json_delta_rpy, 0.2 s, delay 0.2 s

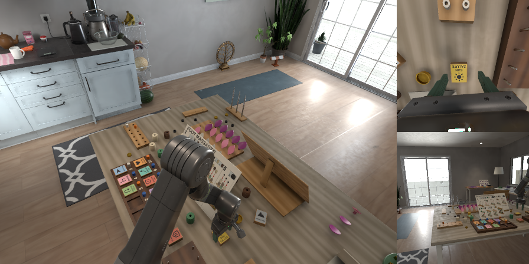R 518 100 86, -1 -1 -100, -99 -12 1, 72. Base. Camera 164 -209 1042, 42 63 -65, 84 -54 3

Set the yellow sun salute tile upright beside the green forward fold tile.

{"arm": {"position": {"x": 0.8, "y": 1.0, "z": -9.8}}}
